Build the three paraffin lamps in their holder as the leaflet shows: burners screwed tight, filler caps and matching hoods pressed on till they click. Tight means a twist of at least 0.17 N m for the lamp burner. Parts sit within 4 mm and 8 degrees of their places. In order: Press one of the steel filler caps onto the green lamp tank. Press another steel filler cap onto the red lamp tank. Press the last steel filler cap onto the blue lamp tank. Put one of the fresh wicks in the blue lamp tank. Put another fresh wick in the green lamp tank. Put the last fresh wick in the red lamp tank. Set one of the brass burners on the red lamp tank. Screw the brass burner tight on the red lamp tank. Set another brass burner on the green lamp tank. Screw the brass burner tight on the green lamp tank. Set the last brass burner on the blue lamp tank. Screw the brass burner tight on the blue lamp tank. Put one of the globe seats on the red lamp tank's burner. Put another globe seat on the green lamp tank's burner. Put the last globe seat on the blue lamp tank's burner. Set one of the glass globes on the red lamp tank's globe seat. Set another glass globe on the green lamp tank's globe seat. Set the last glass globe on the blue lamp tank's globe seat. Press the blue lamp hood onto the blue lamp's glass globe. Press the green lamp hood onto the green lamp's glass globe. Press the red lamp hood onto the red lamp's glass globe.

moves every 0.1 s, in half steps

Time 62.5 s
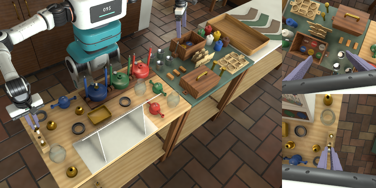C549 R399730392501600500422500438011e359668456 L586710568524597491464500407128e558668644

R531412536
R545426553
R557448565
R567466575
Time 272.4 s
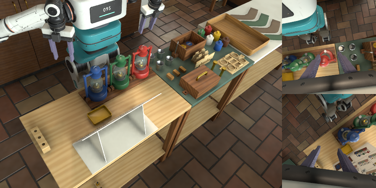C549 R422691462500600500599499489066e355657460 L523692539486598517579500562066e573641590

R480500502e482500516 L504488518
R492500501e492500507
L500500500
hold
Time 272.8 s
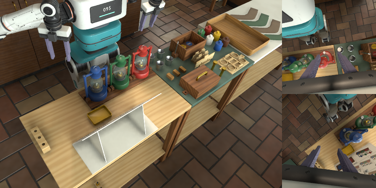C549 R419691462500600500599500489066e353658462 L524690541486597518579500562066e573641591

hold
hold
hold
hold
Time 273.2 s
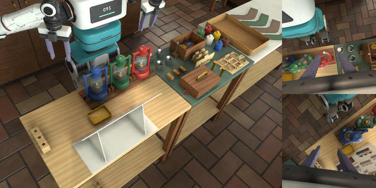C549 R419691462500600500599500489066e353657462 L524690541486597518579500562066e573640591

hold
hold
hold
hold
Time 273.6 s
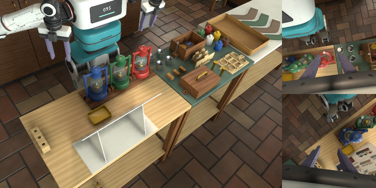C549 R419691462500600500599500489066e353657462 L524690541486597518579500562066e573641591

done
